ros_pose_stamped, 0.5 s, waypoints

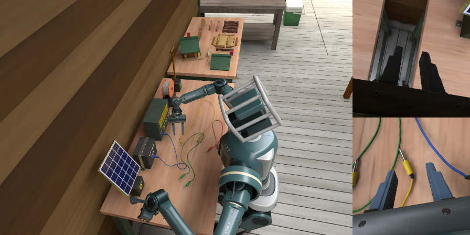R 458 -253 63, -15 56 -82, 97 26 1, 44. L 465 365 184, 53 1 -85, 0 -100 -1, 27. Base. Camera 77 821 1298, 24 -68 -69, -96 -25 -9
right_pose: {position: {x: 0.4578, y: -0.2528, z: 0.0634}, orientation: {x: -0.578, y: -0.757, z: -0.188, w: 0.239}}
right_gripper: {position: 0.0437}
left_pose: {position: {x: 0.4649, y: 0.3649, z: 0.1843}, orientation: {x: -0.962, y: -0.001, z: -0.274, w: 0.004}}
left_gripper: {position: 0.0267}
base: {forward: 0.0000, left: 0.0000, turn_left: 0.000}

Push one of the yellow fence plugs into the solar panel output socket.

right_pose: {position: {x: 0.4446, y: -0.2413, z: 0.0178}, orientation: {x: -0.560, y: -0.774, z: -0.177, w: 0.238}}
right_gripper: {position: 0.0265}
left_pose: {position: {x: 0.4649, y: 0.3650, z: 0.1843}, orientation: {x: -0.962, y: 0.004, z: -0.273, w: 0.003}}
base: {forward: 0.0001, left: 0.0002, turn_left: 0.000}
